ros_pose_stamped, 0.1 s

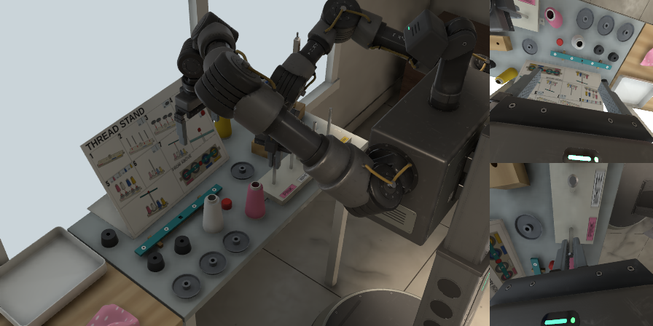R 453 69 105, 1 0 -100, -97 -24 -1, 9. L 544 274 320, 0 0 -100, 0 100 0, 110. Camera -303 1138 1309, 46 -57 -68, -78 -63 0
right_pose: {position: {x: 0.4530, y: 0.0693, z: 0.1049}, orientation: {x: -0.789, y: 0.615, z: -0.002, w: 0.003}}
right_gripper: {position: 0.0090}
left_pose: {position: {x: 0.5441, y: 0.2738, z: 0.3200}, orientation: {x: 0.000, y: 1.000, z: 0.000, w: 0.000}}
left_gripper: {position: 0.1100}

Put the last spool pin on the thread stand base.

right_pose: {position: {x: 0.4534, y: 0.0695, z: 0.1018}, orientation: {x: -0.789, y: 0.614, z: -0.001, w: 0.002}}
right_gripper: {position: 0.0000}
left_pose: {position: {x: 0.5450, y: 0.2740, z: 0.3194}, orientation: {x: 0.000, y: 1.000, z: 0.000, w: 0.000}}
